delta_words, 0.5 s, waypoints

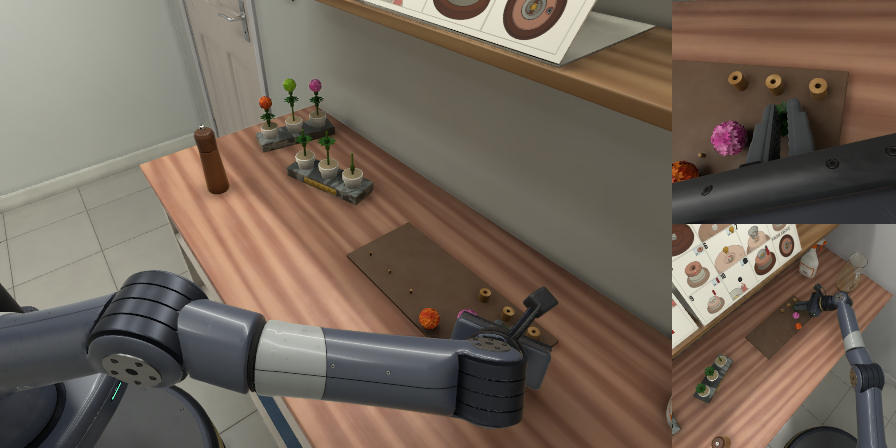R 221 539 364, 41 62 67, 85 0 -52, 10. Base. Camera 568, -3 66 75, 100 4 0

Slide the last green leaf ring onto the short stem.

R left 6 up 42 away 9 tipaway 0 close 2 B500500500
